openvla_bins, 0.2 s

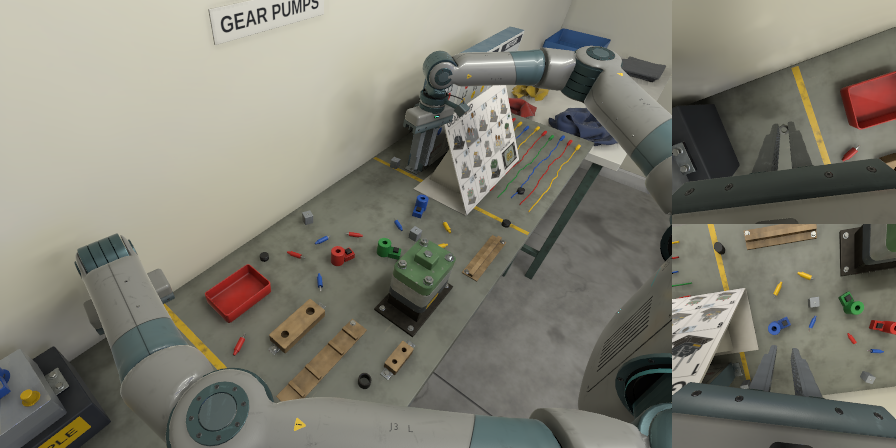R 233 -174 1073, -4 72 69, -84 35 -41, 27. L -374 224 772, -12 65 75, 79 -40 46, 16. Base. Camera 777, 4 -72 -69

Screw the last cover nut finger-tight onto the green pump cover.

128 128 128 128 128 128 53 155 106 116 128 120 120 0 128 128 128
